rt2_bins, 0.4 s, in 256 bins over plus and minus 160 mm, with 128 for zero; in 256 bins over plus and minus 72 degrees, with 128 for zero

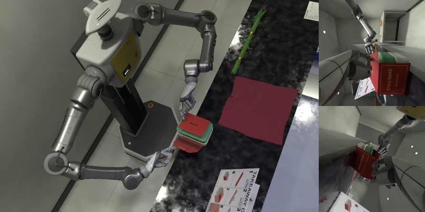R 548 -355 115, 90 35 -25, -33 93 14, 0, tips 27 85 102, 31 119 132, 5 44 71, -11 41 63. L 527 -82 124, 70 -46 -54, 36 89 -28, 0, tips 27 -85 102, 31 -118 131, 5 -44 70, -11 -40 63. Base. Camera 846 -624 1451, -34 33 -88, 88 45 -17

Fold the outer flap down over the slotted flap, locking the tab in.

0 137 145 144 130 134 136 255 128 128 128 128 127 128 128 128 128 128 128 128 127 124 114 129 131 132 255 128 128 128 128 129 129 128 128 128 128 128 128 128 128 128
